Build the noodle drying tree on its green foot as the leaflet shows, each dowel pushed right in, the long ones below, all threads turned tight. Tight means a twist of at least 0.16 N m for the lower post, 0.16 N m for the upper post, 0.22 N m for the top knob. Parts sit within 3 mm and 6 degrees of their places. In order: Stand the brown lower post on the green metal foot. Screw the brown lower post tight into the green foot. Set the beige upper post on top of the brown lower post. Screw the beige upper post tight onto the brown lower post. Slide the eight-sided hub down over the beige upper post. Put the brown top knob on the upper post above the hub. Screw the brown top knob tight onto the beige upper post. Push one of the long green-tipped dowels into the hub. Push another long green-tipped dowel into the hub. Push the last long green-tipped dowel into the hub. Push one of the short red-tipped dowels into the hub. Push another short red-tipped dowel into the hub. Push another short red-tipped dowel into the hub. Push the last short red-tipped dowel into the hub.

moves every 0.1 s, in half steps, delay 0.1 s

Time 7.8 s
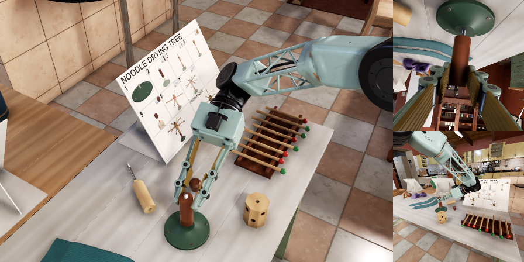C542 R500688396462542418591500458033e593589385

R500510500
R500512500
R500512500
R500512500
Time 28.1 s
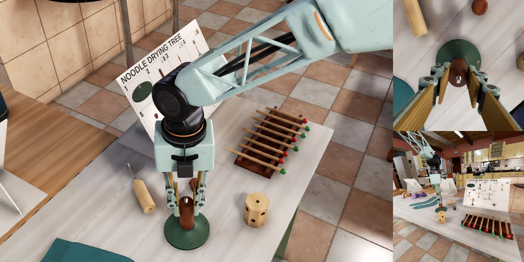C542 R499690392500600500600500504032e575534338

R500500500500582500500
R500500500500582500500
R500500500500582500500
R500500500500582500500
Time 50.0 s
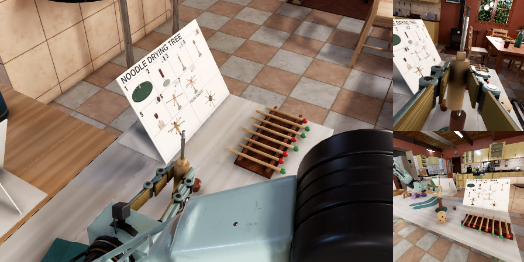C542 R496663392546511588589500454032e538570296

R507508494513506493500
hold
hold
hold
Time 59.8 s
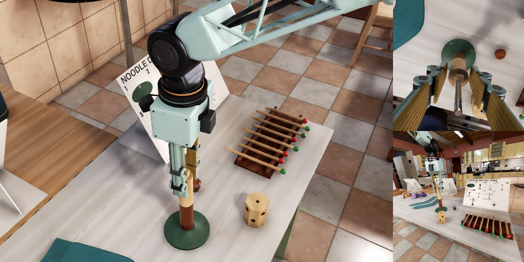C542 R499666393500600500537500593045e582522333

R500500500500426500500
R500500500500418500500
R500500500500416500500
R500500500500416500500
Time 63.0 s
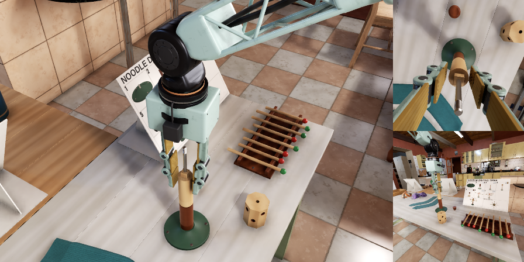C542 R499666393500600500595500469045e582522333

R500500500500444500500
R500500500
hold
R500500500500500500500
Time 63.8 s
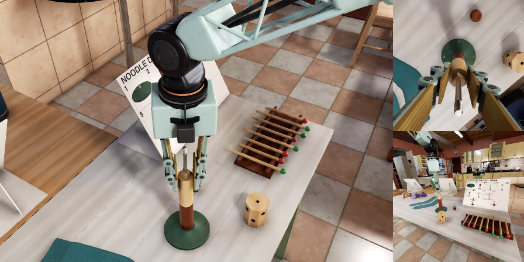C542 R499666393500600500600500509033e582522333

hold
R500500500500534500500
R500500500500568500500
R500500500500584500500
R500500500500584500500
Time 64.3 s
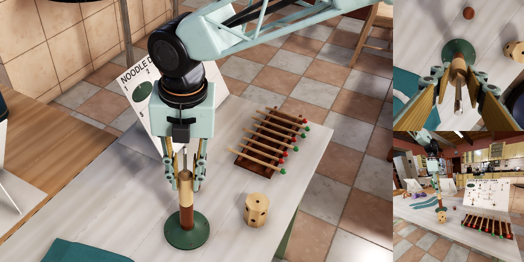C542 R499666393500600500599500485033e582522333

R500500500500584500500
R500500500500582500500
R500500500500582500500
R500500500500584500500
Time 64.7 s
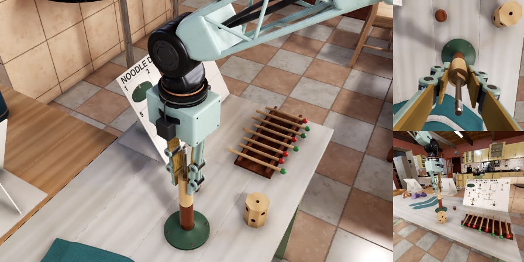C542 R499666393500600500572500430033e582522333

R500500500500584500500
R500500500500582500500
R500500500500582500500
R500500500500582500500
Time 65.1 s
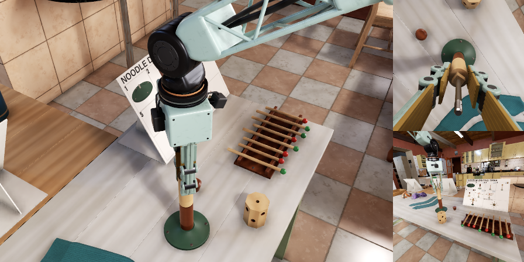C542 R499666393500600500518500402033e582522333

R500500500500584500500
R500500500500584500500
R500500500500584500500
R500500500500582500500
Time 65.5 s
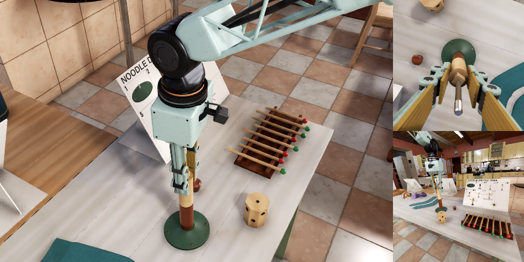C542 R499666392500600500458500409033e582522333

R500500500500582500500
R500500500500584500500
R500500500500584500500
R500500500500584500500
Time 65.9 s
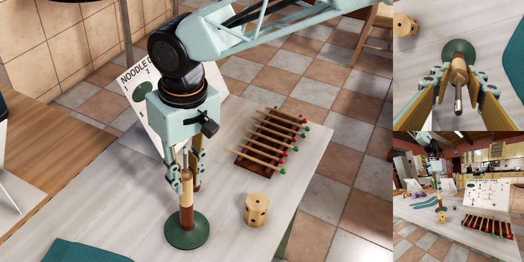C542 R499666392500600500413500450033e582522333

R500500500500582500500
R500500500500582500500
R500500500500582500500
R500500500500584500500
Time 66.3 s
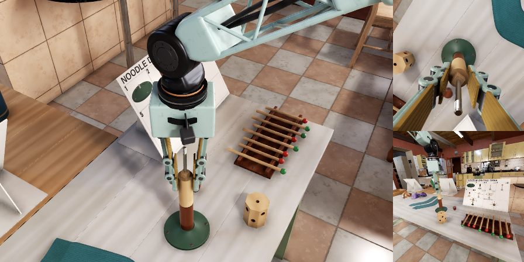C542 R499666392500600500400500510033e582522333

R500500500500584500500
R500500500500584500500
R500500500500582500500
R500500500500582502500
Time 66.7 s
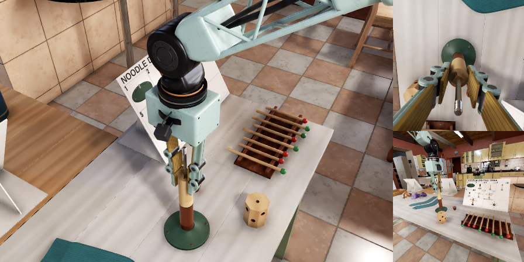C542 R499666392500600500430500571033e582522333

R500500500500584500500
R500500500500584500500
R500500500500582500500
R500500500500582502500
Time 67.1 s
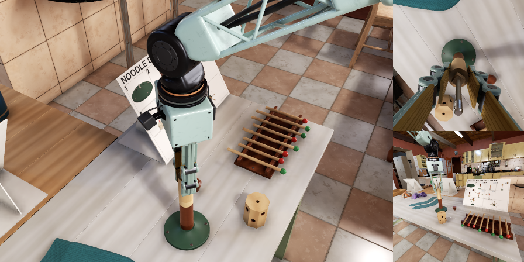C542 R499666393500600500477500597033e582522333

R500500500500584500500
R500500500500568500512
R500500500500536500500
hold
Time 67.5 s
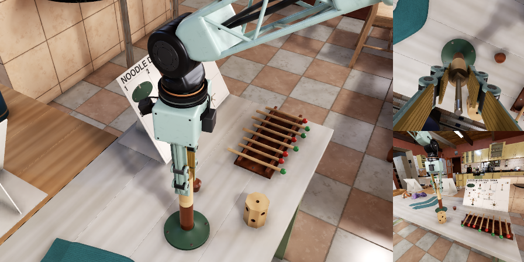C542 R499666393500600500533500594033e582522333

hold
R500500500500484500500
R500500500500452500500
R500500500500426500500
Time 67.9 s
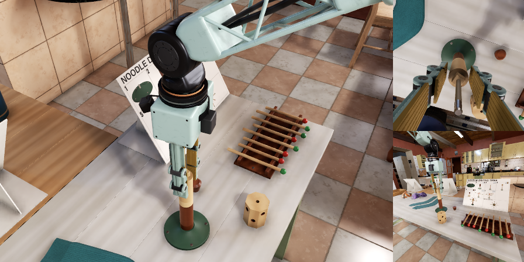C542 R499666393500600500534500594045e582522333

R500500500500416500500
R500500500500416500500
R500500500500416500500
R500500500500416500500
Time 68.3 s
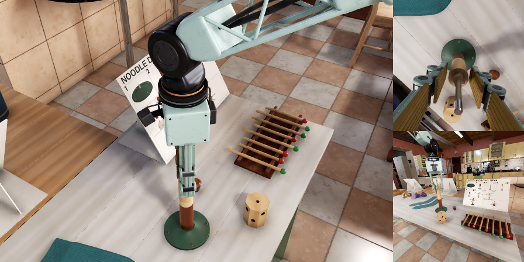C542 R499666393500600500470500595045e582522333

R500500500500416500500
R500500500500418500500
R500500500500418500500
R500500500500418500500
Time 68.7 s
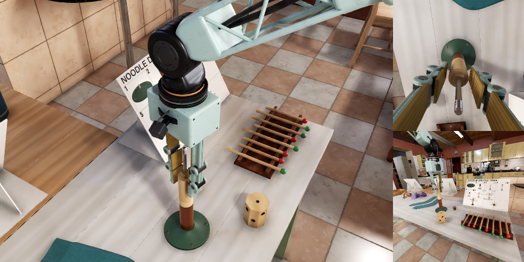C542 R499666393500600500425500566045e582522333

R500500500500418500500
R500500500500416500500
R500500500500416500500
R500500500500418500500
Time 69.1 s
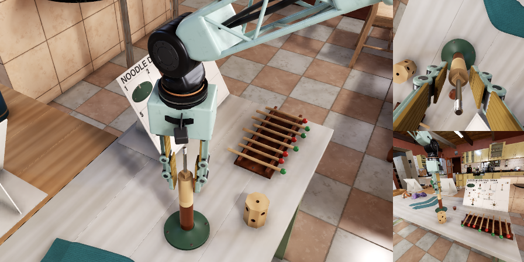C542 R499666393500600500401500510045e582522333

R500500500500418500500
R500500500500416500500
R500500500500416500500
R500500500500418500500
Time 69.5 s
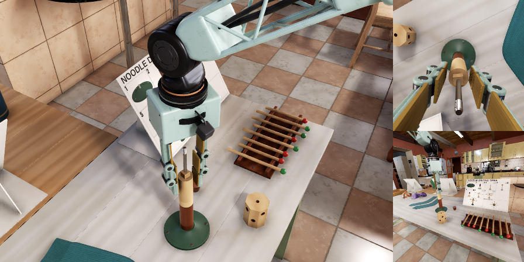C542 R499666393500600500413500450045e582522333

R500500500500418500500
R500500500500418500500
R500500500500418502500
R500500500500418502500
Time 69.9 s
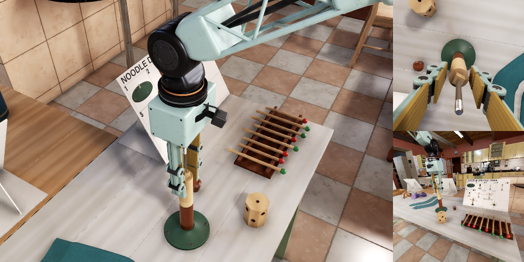C542 R499666393500600500457500410045e582522333

R500500500500418500500
R500500500502416500500
R500502500502416500500
R500500500500418500500
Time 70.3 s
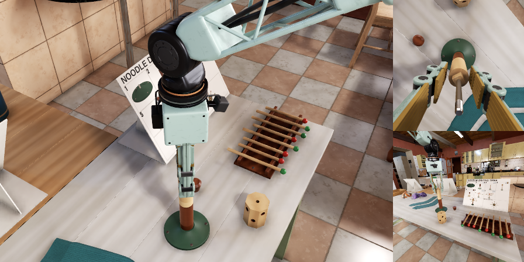C542 R499666393500600500518500402045e582522333

R500500500500418500500
R500500500500416500500
R500498498500418500500
R500502500500418500500
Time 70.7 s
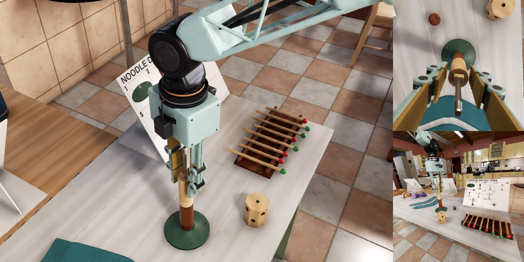C542 R499666392500600500571500430045e582522333

R500500500500418500500
R500498500500416500500
R500500500500418500474
R500502500500444500500
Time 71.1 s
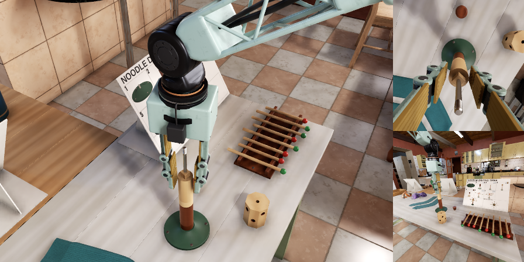C542 R499666392500600500599500484045e582522333

R500500500500478500500
R500500500
hold
hold
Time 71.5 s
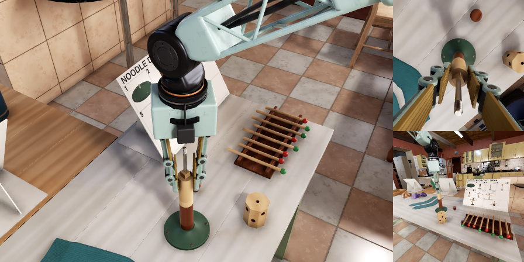C542 R499666392500600500600500509033e582522333

hold
hold
R500500500500534500500
R500500500500568500500
R500500500500584500500
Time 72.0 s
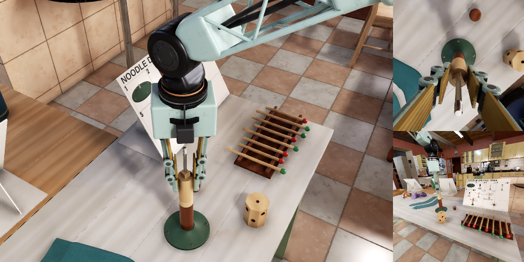C542 R499666392500600500600500500032e582522333

R500500500500584500500
R500500500500582500500
R500500500500582500500
R500500500500584500500
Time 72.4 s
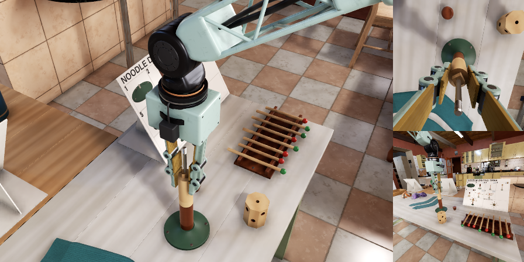C542 R499666392500600500577500436032e582522333

R500500500500584500500
R500500500500582500500
R500500500500584500500
R500500500500584500500
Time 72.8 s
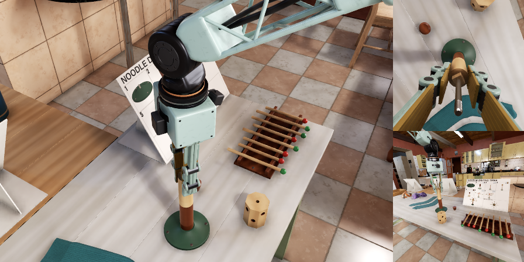C542 R499667392500600500533500406032e582522333

R500500500500582500500
R500500500500582500500
R500500500500584500500
R500500500500584500500
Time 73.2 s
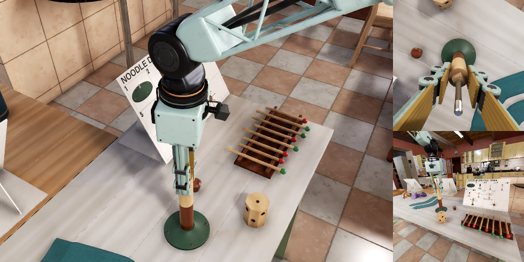C542 R499667393500600500473500404032e582522333

R500500500498584500500
R500500500498582500500
R500500500500582500500
R500500498500582500500
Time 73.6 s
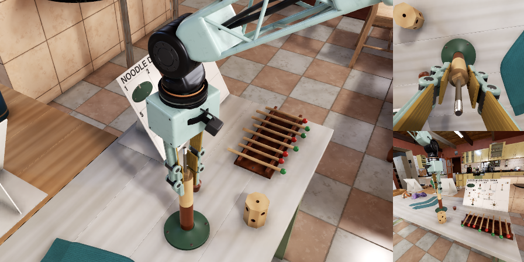C542 R499667393500600500422500438032e582522333

R500500500498584500500
R500500500498584500500
R500500500500582500500
R500500498500582500500
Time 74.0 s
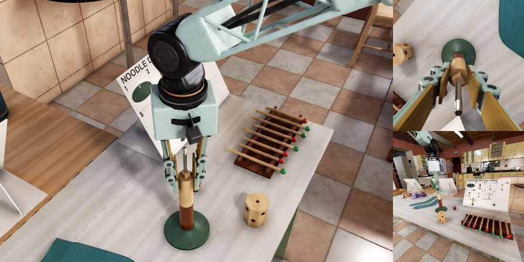C542 R499667393500600500400500495032e582522333

R500500500500584500500
R500500500500584500500
R500500500500584500500
R500500500500582500500
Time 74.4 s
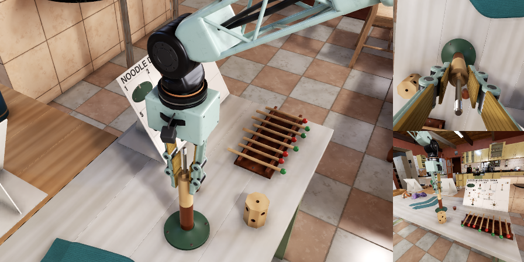C542 R499667393500600500416500554032e582522333

R500500500500582500500
R500500500500582500500
R500500500500584500500
R500500500500584500500
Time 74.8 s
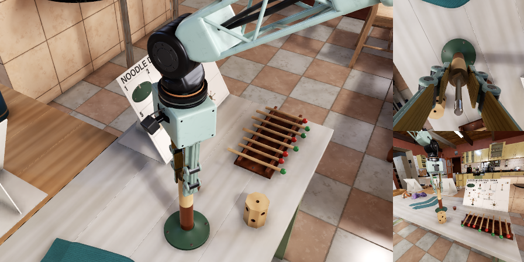C542 R499667393500600500462500592032e582522333

R500500500500584500500
R500500500500582500500
R500500500500566500512
R500500500500536500500
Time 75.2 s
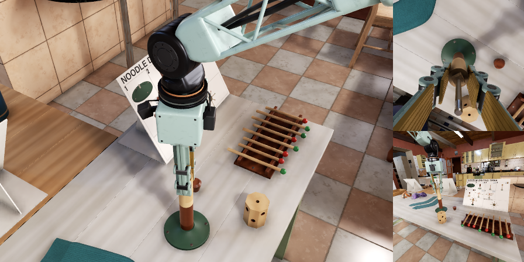C542 R499667393500600500522500598032e582523333

hold
hold
R500500500500484500500
R500500500500452500500
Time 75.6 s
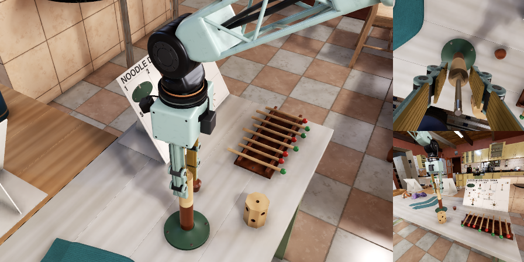C542 R499667393500600500537500593044e582522333

R500500500500426500500
R500500498500416500500
R500500500500416500500
R500500500500416500500
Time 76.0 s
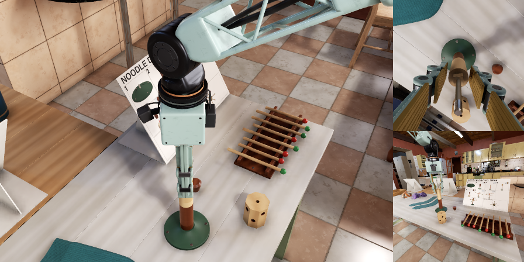C542 R499667392500600500492500600044e582522333

R500500500500416500500
R500500500500418500500
R500500500500418500500
R500500500500416500500
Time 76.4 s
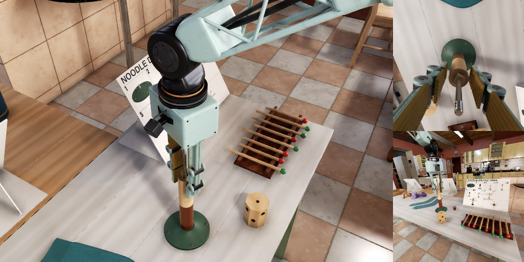C542 R499667392500600500436500577044e582522333

R500500500500416500500
R500500500500418500500
R500500500500418500500
R500500500500418500500
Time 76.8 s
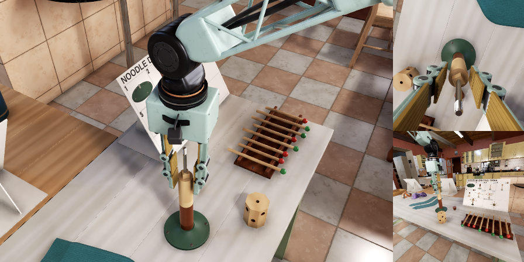C542 R499667392500600500403500525044e582522333

R500500500500418500500
R500500500500416500500
R500500500500416500500
R500500500500418500500
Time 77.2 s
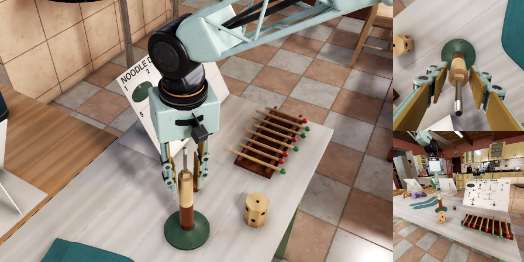C542 R499667392500600500406500465044e582522333

R500500500500418500500
R500500500500416500500
R500500500500416500500
R500500500500418500500
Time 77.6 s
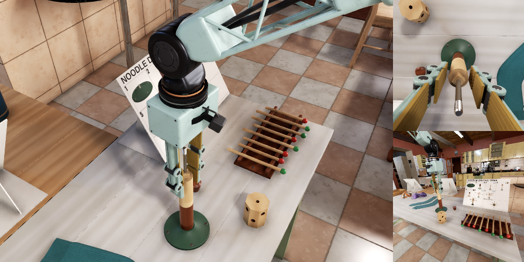C542 R499667392500600500444500417044e582522333

R500500500500418500500
R500500500500418500500
R500500500500418500500
R500500500500416500500
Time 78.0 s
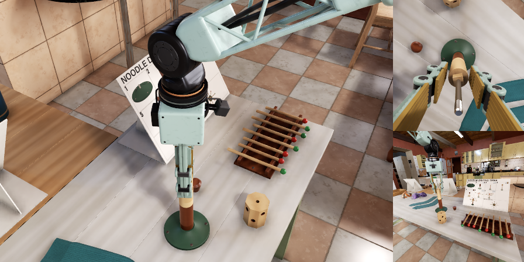C542 R499667392500600500502500400044e582522334

R500500500500416502500
R500500500500418502500
R500500500502418500500
R500500500502416500500
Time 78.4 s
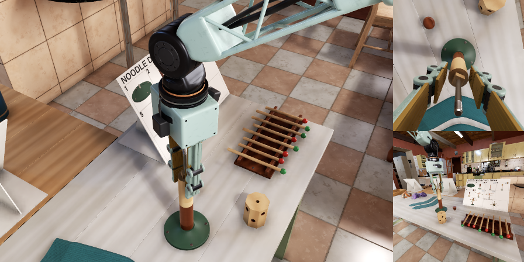C542 R499667392499600500560500420044e582522334

R500500500500416500500
R500498500500418500500
R500500500500418500500
R500500500500420500475
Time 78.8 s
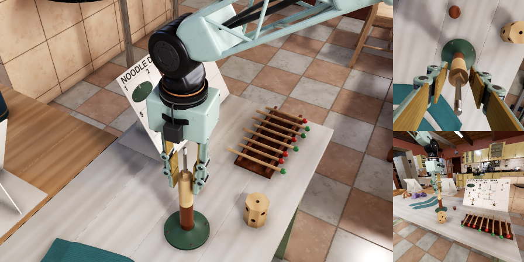C542 R499667393500600500595500469044e582522333

R500500500500444500500
hold
R500500500500496500500
hold
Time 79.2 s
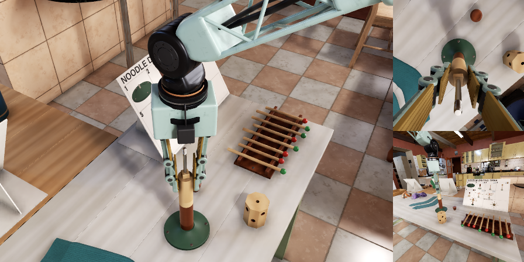C542 R499667392500600500600500509033e582522333

hold
R500500500500536500500
R500500500500568500500
R500500500500582500500
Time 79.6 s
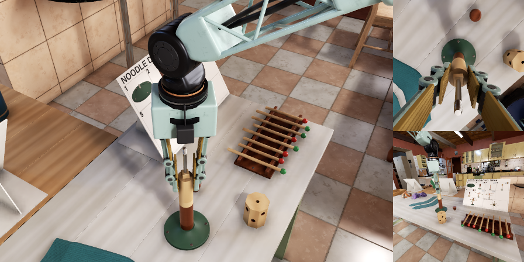C542 R499667393500600500600500500032e582522333

R500500500500582500500
R500500500500582500500
R500500500500584500500
R500500500500584500500
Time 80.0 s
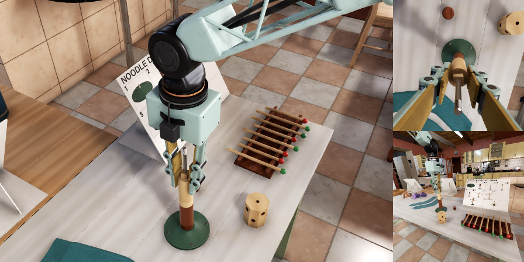C542 R499667393500600500582500443032e582522333

R500500500500582500500
R500500500500582500500
R500500500500582500500
R500500500500582500500
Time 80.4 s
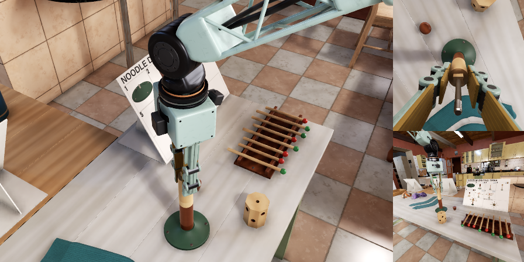C542 R499667392500600500534500406032e582522333

R500500500498582500500
R500500500498582500500
R500500500500582500500
R500500500500582500500
